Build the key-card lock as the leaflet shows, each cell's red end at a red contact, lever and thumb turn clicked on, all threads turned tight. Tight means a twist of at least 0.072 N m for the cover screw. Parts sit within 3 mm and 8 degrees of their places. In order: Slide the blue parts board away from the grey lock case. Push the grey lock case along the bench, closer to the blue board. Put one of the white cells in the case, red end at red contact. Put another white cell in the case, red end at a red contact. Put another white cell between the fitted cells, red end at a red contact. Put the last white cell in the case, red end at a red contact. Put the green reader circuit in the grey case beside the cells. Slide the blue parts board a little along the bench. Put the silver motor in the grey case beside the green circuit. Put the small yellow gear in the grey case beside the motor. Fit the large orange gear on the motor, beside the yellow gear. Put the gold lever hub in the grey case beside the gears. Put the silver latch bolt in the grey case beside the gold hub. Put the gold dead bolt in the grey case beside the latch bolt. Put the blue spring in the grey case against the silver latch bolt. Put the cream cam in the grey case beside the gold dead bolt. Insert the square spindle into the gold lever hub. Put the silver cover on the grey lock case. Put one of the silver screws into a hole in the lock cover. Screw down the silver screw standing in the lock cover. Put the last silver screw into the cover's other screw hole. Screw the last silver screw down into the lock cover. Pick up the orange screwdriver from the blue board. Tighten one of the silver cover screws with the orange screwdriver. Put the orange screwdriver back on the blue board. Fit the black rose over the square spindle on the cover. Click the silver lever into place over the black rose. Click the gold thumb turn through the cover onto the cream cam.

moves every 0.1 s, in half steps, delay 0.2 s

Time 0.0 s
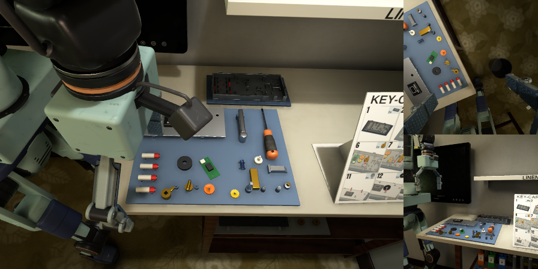C554 R481580288499600500483500401138e414469326

hold
R500504500
R500518500e500518500
R500534500e500536500
R500546500e500544500
R500552500e504544498
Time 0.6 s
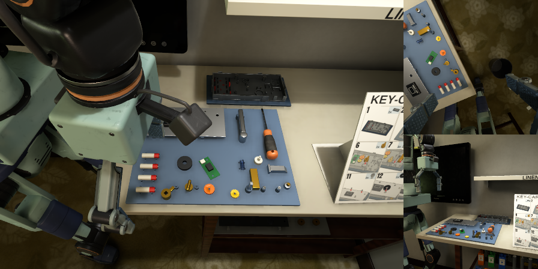C554 R481583288499600500483500401138e414470326

R500550500e502542498
R500542500e500540500
R500538500e500540502
R500538502e498540500
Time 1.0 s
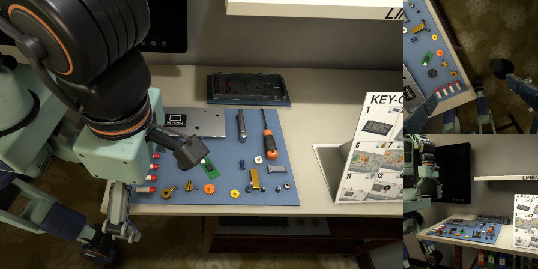C554 R481593288499600500483500401138e414480325

R500536500e498540500
R500524500e494536504
hold
R500500500
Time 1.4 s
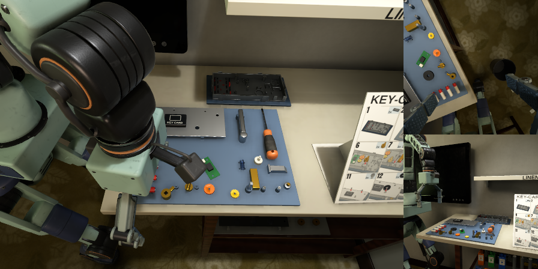C554 R481602288499600500483500401138e414489325

hold
hold
hold
B500499500
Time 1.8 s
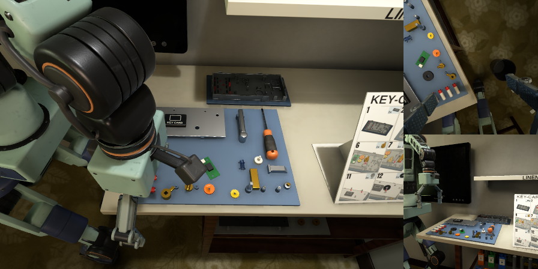C554 R481602288499600500483500401138e413491326

B501494500
B502486500
B504479500
B504476500
B504479500
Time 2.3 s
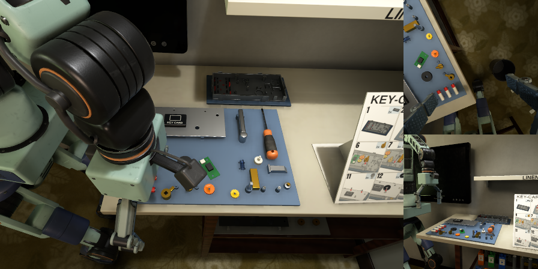C554 R481602285499600500483500401138e413491323

B502485500
hold
hold
hold
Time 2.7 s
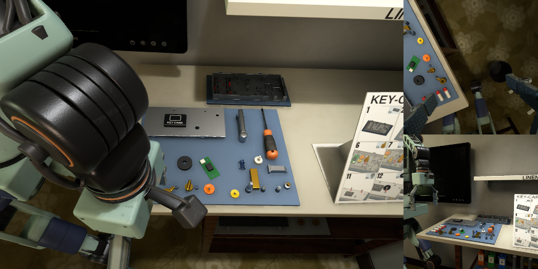C554 R481602276499600500483500401138e414491314

hold
hold
R500500502500502500492
R503506516500506500500
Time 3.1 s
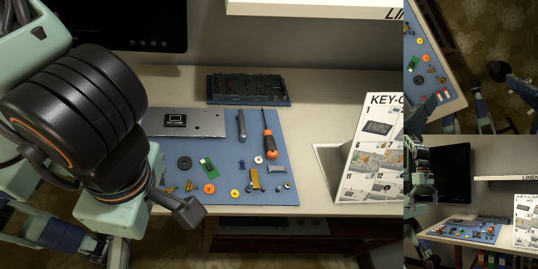C554 R481602276499600500483500401138e413491314

R507512536500514500500
R513522569500526500500
R518532595500536500500
R519538611500542500500
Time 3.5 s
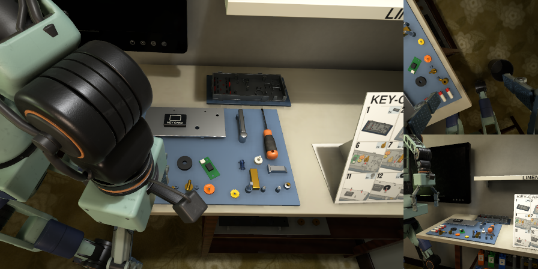C554 R482603280499600500478500403130e413491315

R519540615502544500500
R521540617502546498500
R523540617502546498500
R521538615502544500500
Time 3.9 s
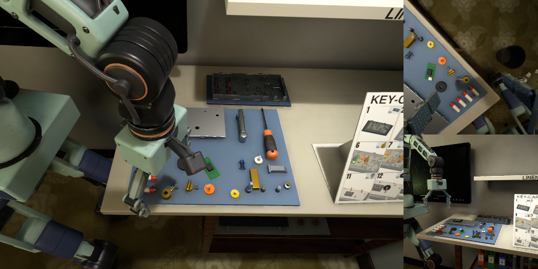C554 R486611303499600500449499414130e416492319

R521538617502544500500
R521540617502546498500
R519540615502546498500
R521538615502546500500
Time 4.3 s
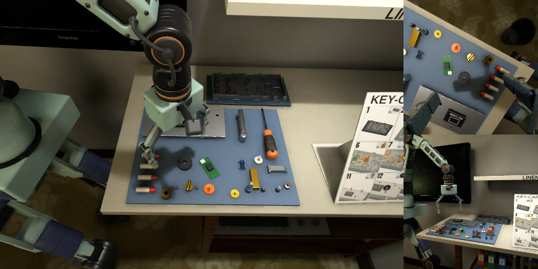C554 R491620328499600500423499436130e424494324

R523538617502546500500
R523540615502544498500
R521540615502544498500
R518534601502540498500
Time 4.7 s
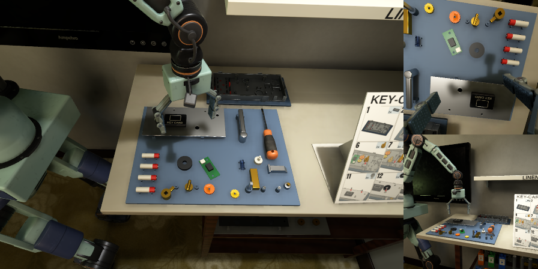C554 R496629354499600500406499466130e435499334

R514528587500534500500
R512520559502522500500
R508514540502510498500
R510512542
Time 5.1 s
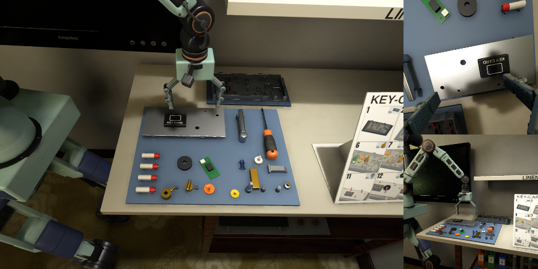C554 R500636377499600499400499496130e443507348

R510516554
R510516550
R507510536
R503504518
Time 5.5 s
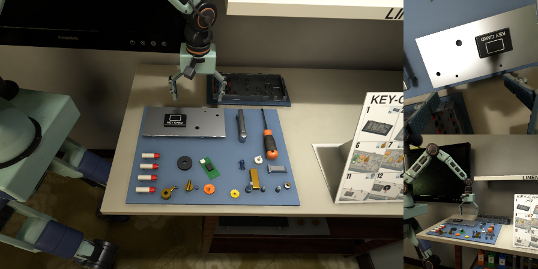C554 R502640387500600500400500501130e446511355

hold
hold
hold
R500514498
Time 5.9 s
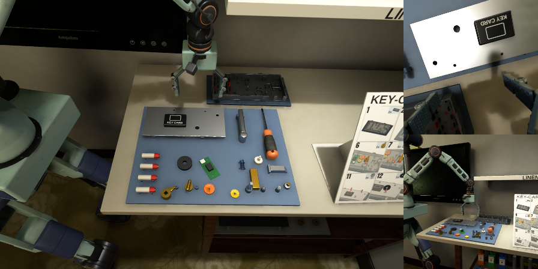C554 R503641392500600500400500500130e447514358

R500530498
R502542496
R502546496e524524503
R502538498
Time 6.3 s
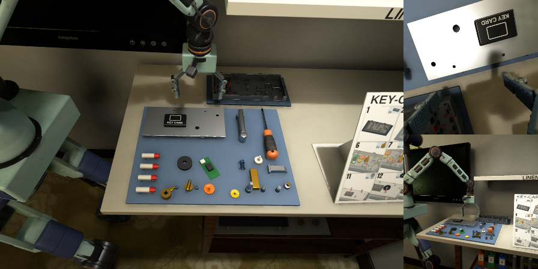C554 R503645392500600500400500500130e448515358

R500522498
R496512496
R494510492
R495510480
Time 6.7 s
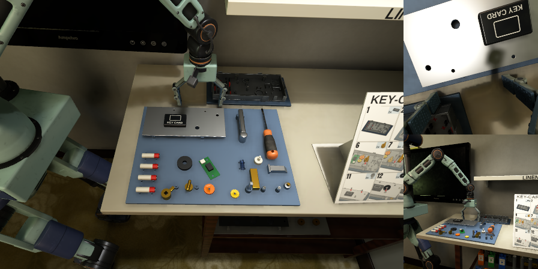C554 R504651391501600500400501501131e451518359

R495508468
R496508456
R498508446
R498504442
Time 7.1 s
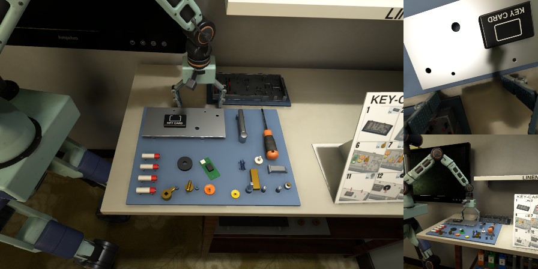C554 R504652389502600501400502500130e451517357

R498504440
R498504440
R498504444
R500504458
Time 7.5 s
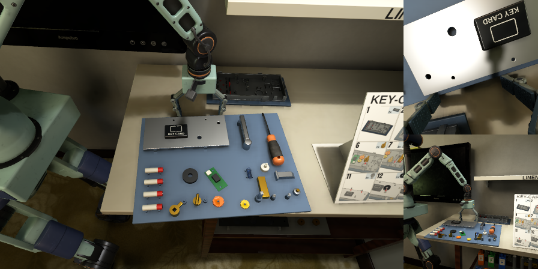C554 R504652378502600501400502500130e452515352

R499502474
R498486490
R498468502
R500446508
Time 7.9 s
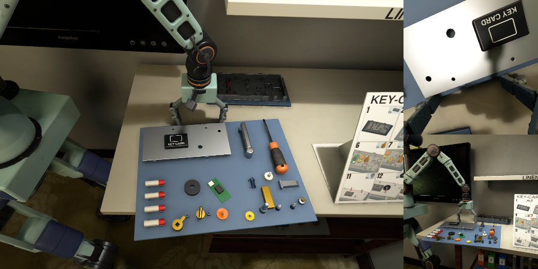C554 R504652370501600501400501500130e452514348

R500440504
R500462500
hold
hold
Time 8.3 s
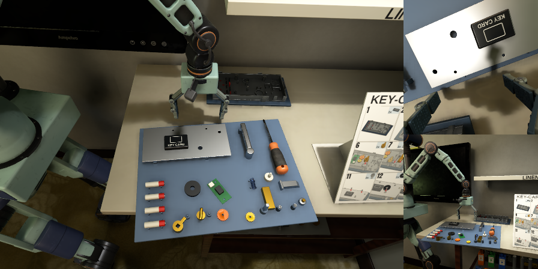C554 R503642371501600500400501500130e447509346

hold
R500500500
R494496502500498500500
R482488505498494500500
R453486512496482500500
